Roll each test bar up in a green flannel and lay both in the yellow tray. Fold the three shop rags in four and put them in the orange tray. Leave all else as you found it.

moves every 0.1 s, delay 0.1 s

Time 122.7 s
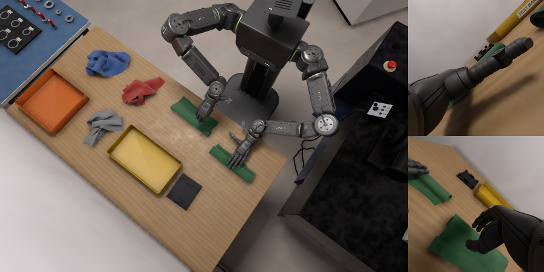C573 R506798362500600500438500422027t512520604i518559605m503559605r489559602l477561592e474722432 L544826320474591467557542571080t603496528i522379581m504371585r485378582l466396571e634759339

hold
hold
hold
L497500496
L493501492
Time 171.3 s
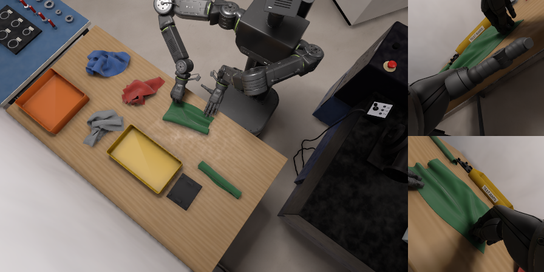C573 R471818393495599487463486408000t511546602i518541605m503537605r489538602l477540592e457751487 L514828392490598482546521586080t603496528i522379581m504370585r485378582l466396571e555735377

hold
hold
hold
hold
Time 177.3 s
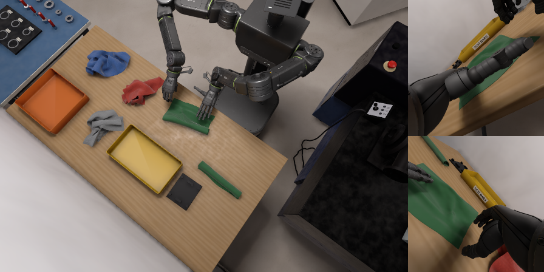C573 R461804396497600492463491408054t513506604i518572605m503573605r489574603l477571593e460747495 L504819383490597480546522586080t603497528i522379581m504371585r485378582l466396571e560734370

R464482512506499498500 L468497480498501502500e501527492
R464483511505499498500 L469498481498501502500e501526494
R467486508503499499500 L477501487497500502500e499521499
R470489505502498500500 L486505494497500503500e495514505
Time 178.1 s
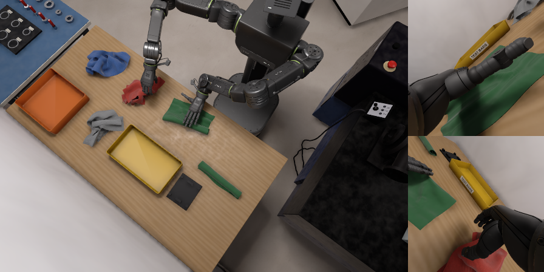C573 R436795402500600500467500406056t513505604i518573605m503574605r490574602l478572592e460745497 L488820375486595473545530584080t603497528i522379581m504371585r485378582l466396571e558747370

R485494500e499488493 L497508501497499502500e492506509
L499508500497499502500e493505510
R499498501 L500509500497499502500e494505509
L500508500497499502500e495505508
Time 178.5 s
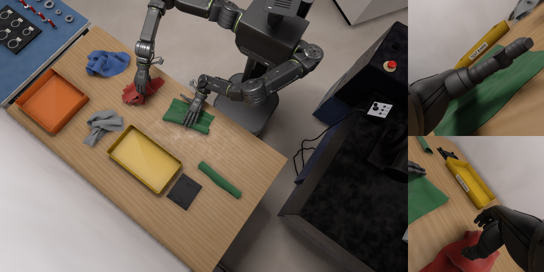C573 R431793402499600500468500405056t513505604i518573605m503574605r490574602l478572592e460742495 L486823375484594470544534583080t603497528i522379581m504371585r485378582l466396571e556748373

L500509500e495505509
L501508500498499501500
L501506500
hold
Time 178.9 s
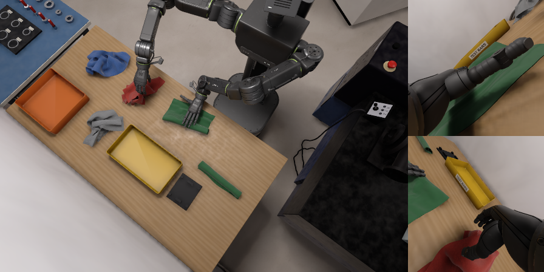C573 R431793402499600500468500405056t513505604i518573605m503574605r490574602l478572592e460742495 L486826375483593467542537583080t603497528i522377579m504370585r486377581l466396571e555750375

L501503500500500500500
L501502500i501502502
hold
R501499500 Li501501501
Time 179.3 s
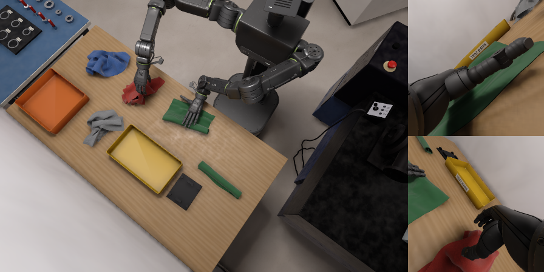C573 R431793402499600500468500405056t513505604i518573605m503574605r490574602l478572592e460742495 L486826375483592465542539582080t603497528i522377578m504370584r485377580l466396571e554750376

hold
hold
L500502496
L498503492e504508494
L496504488e506509492
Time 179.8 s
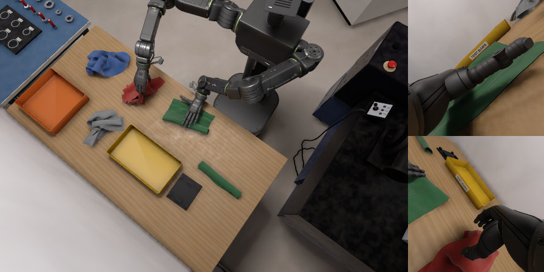C573 R431793402499600500468500405056t513505604i518573605m503574605r490574602l478572592e460742495 L485826374482592465542539582080t603497528i522377578m504370584r485377580l466396571e555751375

L496504487e506510492
L496504487e505510493
L495504487e505513493
L495504487e506512493
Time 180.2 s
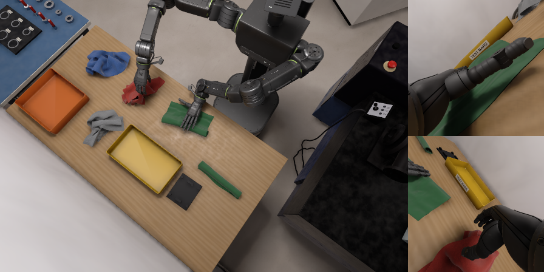C573 R431793402499600500468500405056t513505604i518573605m503574605r490574602l478572592e460742495 L484827369483592465542539582080t603497528i522376578m504371585r485377581l466395570e556753373

L496504487e505512494
L496504487e505510495
L496504488e504512496
L497503492
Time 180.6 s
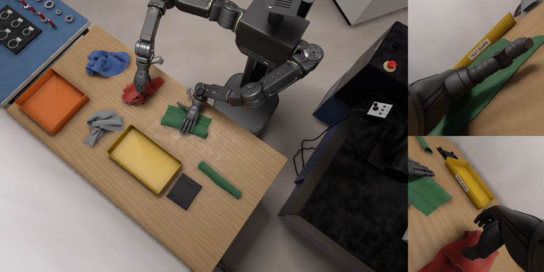C573 R431793402499600500468500405056t513505604i518573605m503574605r490574602l478572592e460742495 L482828365483592465542539582080t603497528i522377578m504371585r485378582l466395570e558756371

hold
hold
hold
L500503496
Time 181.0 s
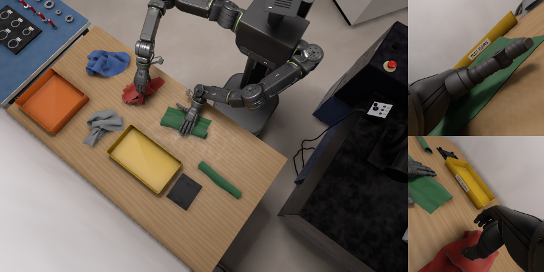C573 R431793402499600500468500405056t513505604i518573605m503574605r490574602l478572592e460742495 L481828363483592466542539582080t603497528i522377578m504371585r485378582l466395570e558758371

L498503491e504508497
L496504488e505510497
L495504487e504512498
L495504487e503513499
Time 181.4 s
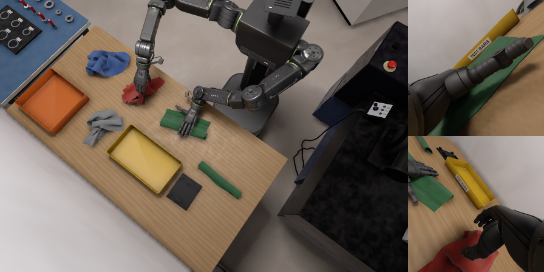C573 R431793402499600500468500405056t513505604i518573605m503574605r490574602l478572592e460742495 L479828360483592466542538582080t603497528i522377578m504371585r485378582l466396571e559760370

L496504487e503512499
L496503487e503511499
L496504487e503511500
L495504486e503512501
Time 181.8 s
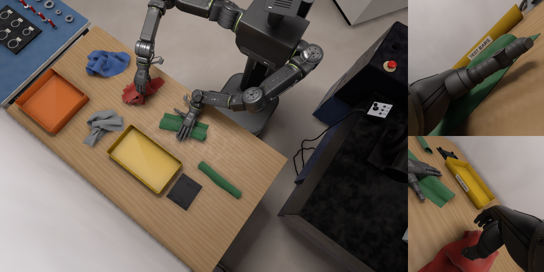C573 R431793402499600500468500405056t513505604i518573605m503574605r490574602l478572592e460742495 L478829356483592466542538582080t603497528i522378579m504371585r485378582l466396571e560763369

L496504487e503511501
L497504491
hold
hold
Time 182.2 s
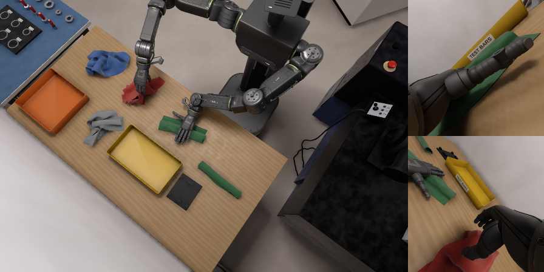C573 R431793402499600500468500405056t513505604i518573605m503574605r490574602l478572592e460742495 L476829352483592466542538582080t603497528i523378580m504371585r485378582l466396571e561766369

hold
hold
R501499497t500497500i500503500m500503500r500503500l499506498 L501492500e502500497
R501499493t500495500i500505500m500505500r500505500 L501481500e504498493
R502499491l499506498e497501491 L501472499e507496490
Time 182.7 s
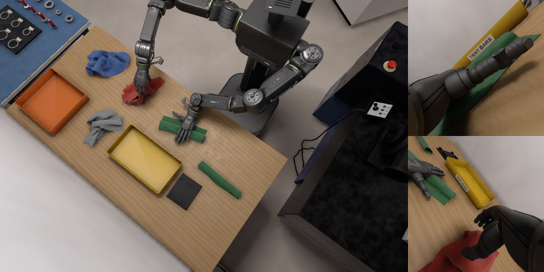C573 R431794401499600500468500405061t513503604i518576605m503576605r489577602l477575592e460742494 L476827352483593466542538582080t603497528i523378580m504371585r485378582l466396571e562766368

R504499490500499500500l500505498 L505469499e510497487
R511500485 L519477493500503500500e521502476
R518502479500500500500l500503499 L534486486499505501500e537502464
R524503474 L545493480499507501500e544495459
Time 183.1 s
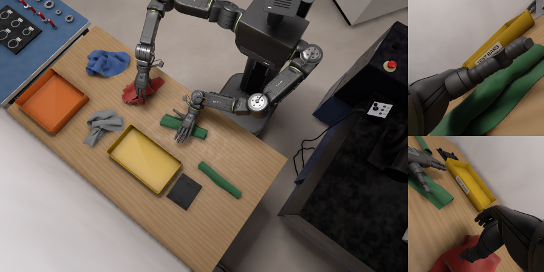C573 R432794397500600500469500405065t513500604i518578605m503578605r489579602l478577591e459742492 L479819351483593467544538582080t603497528i523378580m504371585r485378582l466396571e565765364

R526504473500501500500 L550496479499507501500e546489461
R526504473 L551497479500508500500
R526504474 L551497480500508500500
R526504473499501500500 L551498479500508500500
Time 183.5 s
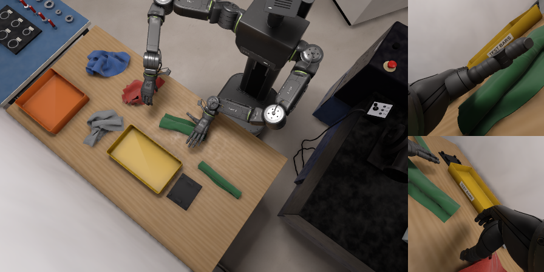C573 R442795386500600501468501405066t513500604i518578605m503579605r489579602l477580590e457739482 L497817343478592467551540576080t603497528i523378580m504371585r485378582l466396571e586762347

R527504473 L551498479499507500500e555490476
R527504473 L551498479499507500500e555487480
R526503473 L551497479499507500500e559492484
R526504473500501500500 L551497479500507500500e562495488
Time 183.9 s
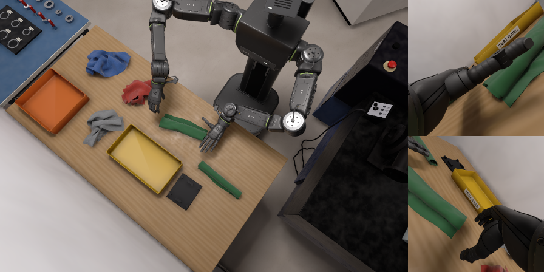C573 R451797377500600500467500406066t513500604i518578605m503579605r489579602l477580590e457737473 L514816336474591468558541571080t603497528i523378580m504371585r485378582l466396571e605758339

R526504473e503493467 L550498480500507501500e561494493
R527506472 L541499486500506501500e548496497
R527508471 L532499493500505500500e538495499
R528510471 L525500497500504500500
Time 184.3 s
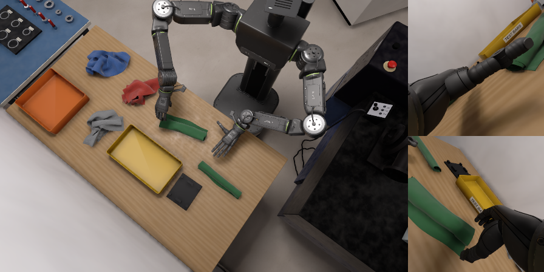C573 R460799367500600501466501406066t513500604i518578605m503579605r489579602l477580590e458735461 L529816331471591470563542566080t603497528i523378580m504371585r485378582l466396571e623757338

R528511471 L522500499500504499500
R528511471 L521500499500504500500
R529511471 L522499499500503500500
R528510471 L522499500500503500500
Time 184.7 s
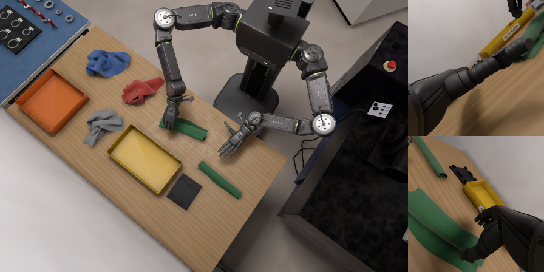C573 R469803356500600501466501406066t513500604i518578605m503579605r489579602l477580590e461736449 L536816330470591471566542563080t603497528i523378580m504371585r485378582l466396571e633756338

R527511473 L521499500500503500500
R519514482 L514500500
R510518491
R503520498 L502500501
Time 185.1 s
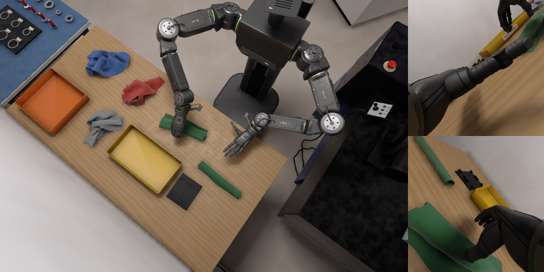C573 R476808349500600501466501406066t513500604i518578605m503579605r489579602l477580590e464739440 L542816330469591472567542561080t603497528i523378580m504371585r485378582l466396571e639756340

R500521501
R500521502
R501519501
R501513501
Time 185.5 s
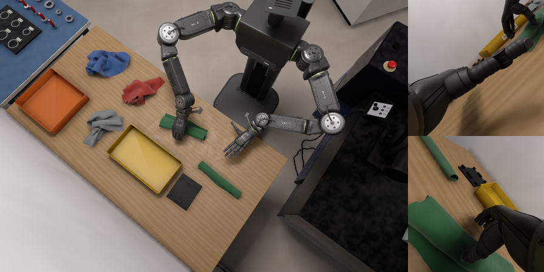C573 R476816349500600501466500406067t513498604i518578605m503579605r489579602l477580590e464743438 L542816330469591472567542561080t603497528i523378580m504371585r485378582l466396571e639756340

R500507501
Rt500502501
Rt500503501
hold
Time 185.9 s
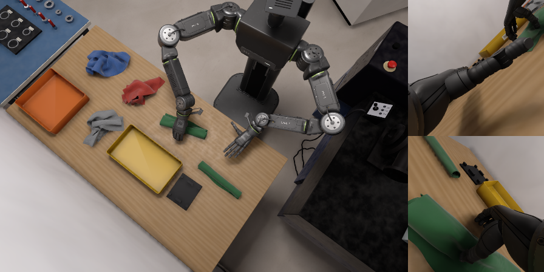C573 R476818349500600500466500406068t513498604i518578605m503579605r489579602l477580590e464744438 L542816330469591472567542561080t603497528i523378580m504371585r485378582l466396571e639756340

Rt500504501
hold
hold
Rt499504500 L500499501
Rt499505500
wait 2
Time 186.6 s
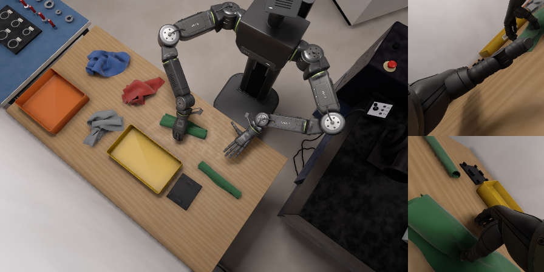C573 R476818349500600500466500406066t512500605i518578605m503579605r489579602l477580590e464744438 L542816330469591472567542561080t603497528i523378580m504371585r485378582l466396571e639756340

hold
Rt500503500
Rt500505500i500494500m500496500r500496500l500497501
Ri500493500m500495500r500495500l500496502
Rt500505500i500494500m500495500r500495500
